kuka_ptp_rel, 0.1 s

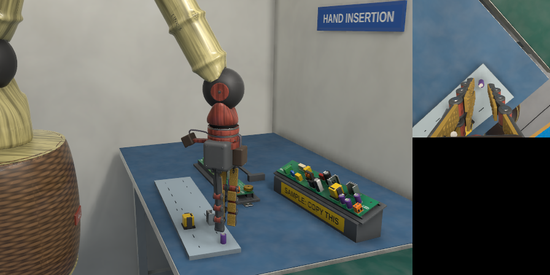R joints 17 22 36 93 0 29 12, 541 -155 67, -1 0 -100, -48 -88 0, 24. Torso joints 266. Base. Camera 450 -993 466, 7 97 -25, 100 -7 -2

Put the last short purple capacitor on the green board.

PTP_REL {A1 0.05, A2 0.27, A3 0.07, A4 -0.17, A5 0.00, A6 -0.17, A7 -0.05}
